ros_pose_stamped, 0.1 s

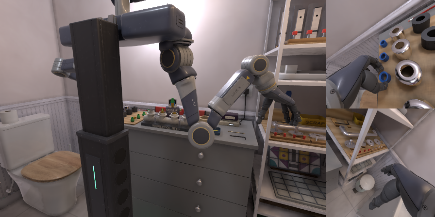R 209 -564 189, 0 1 -100, 50 -87 -1, 96, tips 15 -12 123, 21 106 124, 4 106 125, -13 107 122, -28 104 102. L 429 586 42, 0 0 -100, -90 -44 0, 38, tips 16 -20 125, 24 -72 125, 6 -73 125, -10 -41 66, -21 -39 59. Base. Camera -524 -485 388, 85 47 -24, 48 -88 -1
right_pose: {position: {x: 0.2094, y: -0.5640, z: 0.1891}, orientation: {x: -0.966, y: -0.259, z: 0.000, w: 0.003}}
right_gripper: {position: 0.0960}
right_thumb: {thumb_x: 0.0150, thumb_y: -0.0120, thumb_z: 0.1231}
right_index: {index_x: 0.0211, index_y: 0.1056, index_z: 0.1242}
right_middle: {middle_x: 0.0039, middle_y: 0.1063, middle_z: 0.1253}
right_ring: {ring_x: -0.0125, ring_y: 0.1067, ring_z: 0.1216}
right_little: {little_x: -0.0281, little_y: 0.1044, little_z: 0.1022}
left_pose: {position: {x: 0.4295, y: 0.5861, z: 0.0417}, orientation: {x: 0.850, y: -0.527, z: 0.000, w: 0.001}}
left_gripper: {position: 0.0378}
left_thumb: {thumb_x: 0.0155, thumb_y: -0.0199, thumb_z: 0.1246}
left_index: {index_x: 0.0240, index_y: -0.0722, index_z: 0.1254}
left_middle: {middle_x: 0.0064, middle_y: -0.0733, middle_z: 0.1249}
left_ring: {ring_x: -0.0097, ring_y: -0.0406, ring_z: 0.0656}
left_little: {little_x: -0.0209, little_y: -0.0391, little_z: 0.0595}
base: {forward: 0.0000, left: 0.0000, turn_left: 0.000}

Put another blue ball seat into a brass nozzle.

right_pose: {position: {x: 0.2091, y: -0.5643, z: 0.1886}, orientation: {x: -0.966, y: -0.259, z: 0.000, w: 0.004}}
left_pose: {position: {x: 0.4298, y: 0.5857, z: 0.0341}, orientation: {x: 0.850, y: -0.527, z: -0.001, w: 0.000}}
left_gripper: {position: 0.0301}
left_thumb: {thumb_x: 0.0150, thumb_y: -0.0244, thumb_z: 0.1246}
left_index: {index_x: 0.0240, index_y: -0.0672, index_z: 0.1254}
left_middle: {middle_x: 0.0064, middle_y: -0.0693, middle_z: 0.1249}
left_ring: {ring_x: -0.0095, ring_y: -0.0405, ring_z: 0.0648}
left_little: {little_x: -0.0214, little_y: -0.0391, little_z: 0.0589}
base: {forward: -0.0002, left: 0.0002, turn_left: 0.000}
